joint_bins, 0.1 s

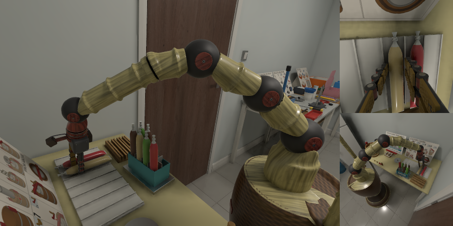R joints -12 51 4 66 -18 50 152, 835 110 41, 22 -20 -96, 75 -60 29, 37. Torso joints 85. Base. Camera 392 662 540, 15 -92 -37, -98 -19 7

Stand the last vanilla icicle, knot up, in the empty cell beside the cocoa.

128 128 128 128 128 128 128 1 128 128 128 128
